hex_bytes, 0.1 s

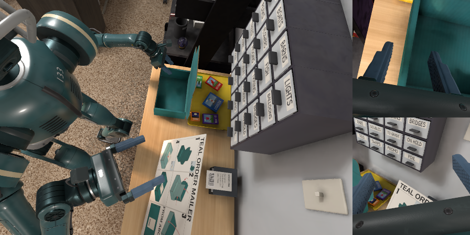R -19 458 64, 90 7 43, 43 -36 -83, 110. L 53 824 588, 62 78 -8, -13 0 -99, 51. Base. Camera 917, 10 93 35, 99 -10 0

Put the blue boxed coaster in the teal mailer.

8008008008008008000008227FB8AE8008008008A6800800800
